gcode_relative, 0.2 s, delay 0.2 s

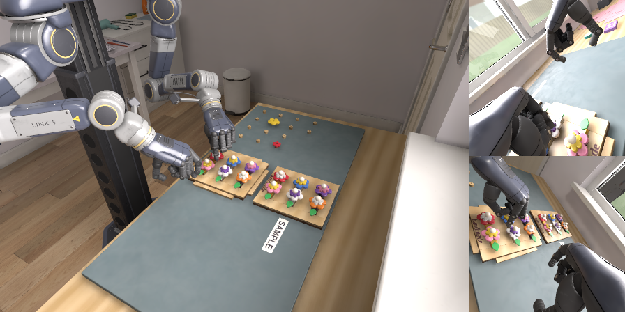R 390 -191 127, 0 0 -100, 82 57 0, 39, tips 15 9 115, 15 84 117, 6 43 74, -10 41 66, -22 39 60. L 395 -24 83, 18 -24 -95, -75 59 -29, 0, tips 21 -45 81, 17 -48 125, 6 -43 74, -10 -41 66, -23 -39 60. Base. Camera 798 -617 614, -40 69 -60, 88 48 -3

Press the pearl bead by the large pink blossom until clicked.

T1 G91 G1 X0.3 Y0.2 Z-0.1 A0.0 B0.0 C0.0 S39.6
T2 G91 G1 X-2.3 Y1.1 Z-4.4
